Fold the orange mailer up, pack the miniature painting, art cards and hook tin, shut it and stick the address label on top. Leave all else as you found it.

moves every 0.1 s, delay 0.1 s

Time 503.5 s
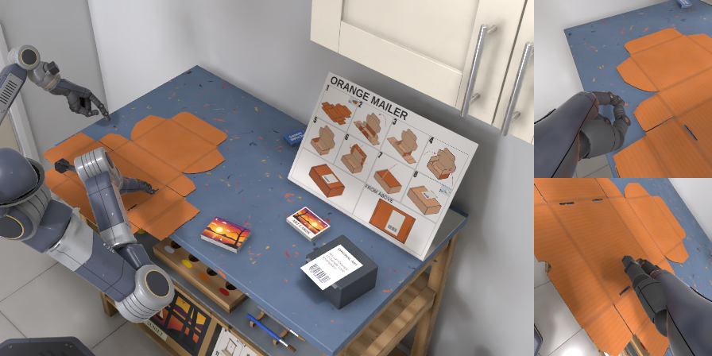C543 R400805548496599484529517594030t555604575i527644597m504655600r482645597l461621588e430779467 L366803633521584450426480436000t533422594i529390622m506460564r490463559l478462554e303793583

R461500506500496501500m500499501 L510499508483493494500
R461500505500495501500 L510499507484493495500
R465503505500496500500e493503528 L509499507484494495500
R471506504500497500500e493502522 L509500507484494495500
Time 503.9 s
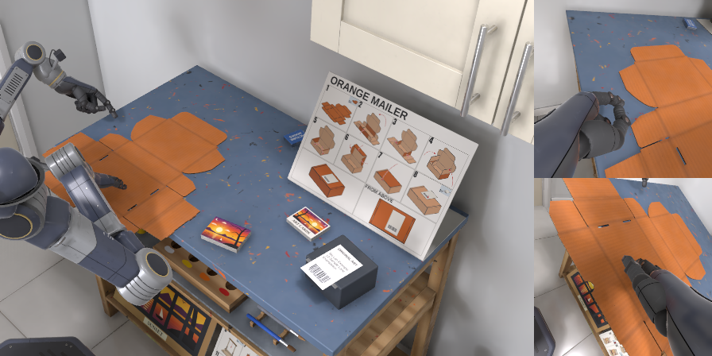C543 R383805550496599483523517596029t555604575i527644597m504653602r482645597l461621588e427783481 L371802636533566433430469435000t533422594i529390622m506460564r490463559l478462554e306789588

R482510502500498500500e494503510 L510500507484493495500
R491512501 L510500506483493495500
R496511500 L510499506483493494500
R498509499 L510499506484493494500
